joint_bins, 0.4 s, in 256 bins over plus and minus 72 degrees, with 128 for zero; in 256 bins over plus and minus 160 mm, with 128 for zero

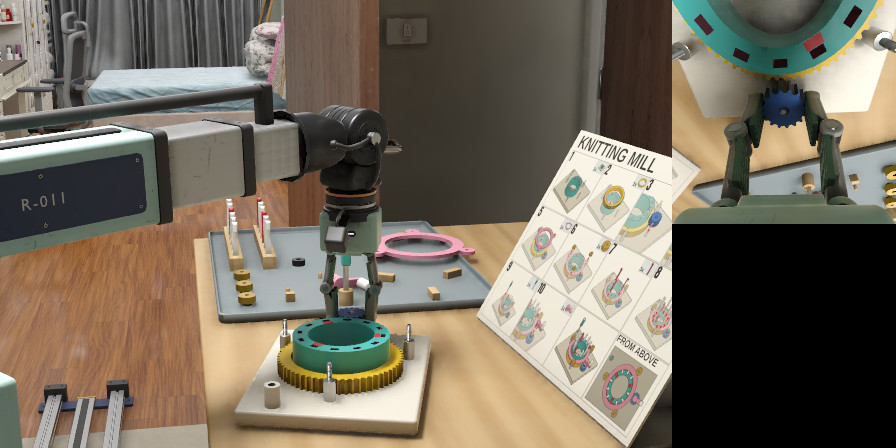R joints 7 91 92 53 0 -91 140, 648 -79 61, 0 0 -100, -54 84 0, 36. Torso joints 666. Base. Camera -260 -863 479, 72 64 -24, 66 -75 -1

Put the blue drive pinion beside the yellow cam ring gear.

128 126 128 128 128 130 128 1 128 128 128 128
